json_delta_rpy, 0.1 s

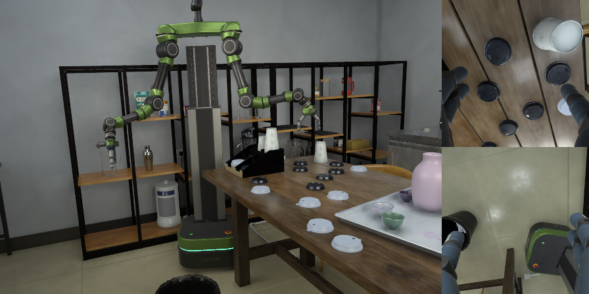R 464 -544 874, 0 0 -100, -97 -26 0, 126, tips 0 -74 145, 12 73 147, -12 73 147. L 242 698 1002, 1 -1 -100, 4 100 -1, 115, tips 0 66 145, 12 -65 146, -12 -66 147. Base. Camera 2404 94 1276, -99 1 -17, 2 100 -5

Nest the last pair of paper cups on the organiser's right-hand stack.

{"left": {"position": {"x": -10.8, "y": 19.1, "z": -7.3}, "rotation": {"roll": 0.0, "pitch": 0.2, "yaw": 1.3}}}
